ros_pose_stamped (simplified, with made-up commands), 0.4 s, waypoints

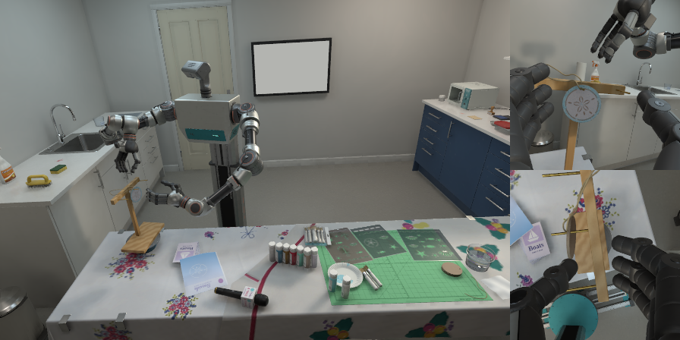R 578 -214 444, 44 4 -90, 9 -100 0, 35, tips 0 -27 145, 23 25 146, 0 26 147, -23 26 146. L 614 -34 378, -6 -95 32, -99 9 7, 89, tips 0 54 145, 23 -53 147, 0 -53 147, -23 -52 147. Base. Camera 1684 858 1081, -85 -30 -44, -31 95 -5
right_pose: {position: {x: 0.5780, y: -0.2137, z: 0.4437}, orientation: {x: -0.973, y: -0.042, z: -0.227, w: 0.010}}
right_gripper: {position: 0.0353}
right_thumb: {thumb_x: 0.0000, thumb_y: -0.0274, thumb_z: 0.1451}
right_index: {index_x: 0.0230, index_y: 0.0255, index_z: 0.1462}
right_middle: {middle_x: 0.0000, middle_y: 0.0255, middle_z: 0.1468}
right_ring: {ring_x: -0.0230, ring_y: 0.0259, ring_z: 0.1462}
left_pose: {position: {x: 0.6144, y: -0.0341, z: 0.3778}, orientation: {x: 0.413, y: -0.410, z: 0.535, w: 0.612}}
left_gripper: {position: 0.0895}
left_thumb: {thumb_x: 0.0000, thumb_y: 0.0543, thumb_z: 0.1450}
left_index: {index_x: 0.0230, index_y: -0.0531, index_z: 0.1469}
left_middle: {middle_x: 0.0000, middle_y: -0.0529, middle_z: 0.1465}
left_ring: {ring_x: -0.0230, ring_y: -0.0525, ring_z: 0.1468}
base: {forward: 0.0000, left: 0.0000, turn_left: 0.000}

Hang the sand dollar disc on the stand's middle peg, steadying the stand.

right_pose: {position: {x: 0.5558, y: -0.2159, z: 0.4784}, orientation: {x: -0.974, y: -0.042, z: -0.225, w: 0.009}}
right_gripper: {position: 0.0349}
right_thumb: {thumb_x: 0.0000, thumb_y: -0.0273, thumb_z: 0.1452}
right_index: {index_x: 0.0230, index_y: 0.0253, index_z: 0.1461}
right_middle: {middle_x: 0.0000, middle_y: 0.0264, middle_z: 0.1466}
right_ring: {ring_x: -0.0230, ring_y: 0.0266, ring_z: 0.1462}
left_pose: {position: {x: 0.6149, y: -0.0341, z: 0.3776}, orientation: {x: 0.414, y: -0.410, z: 0.535, w: 0.612}}
left_gripper: {position: 0.0896}
left_thumb: {thumb_x: 0.0000, thumb_y: 0.0549, thumb_z: 0.1449}
left_index: {index_x: 0.0230, index_y: -0.0535, index_z: 0.1469}
left_middle: {middle_x: 0.0000, middle_y: -0.0529, middle_z: 0.1468}
left_ring: {ring_x: -0.0230, ring_y: -0.0528, ring_z: 0.1468}
base: {forward: 0.0000, left: 0.0001, turn_left: 0.000}
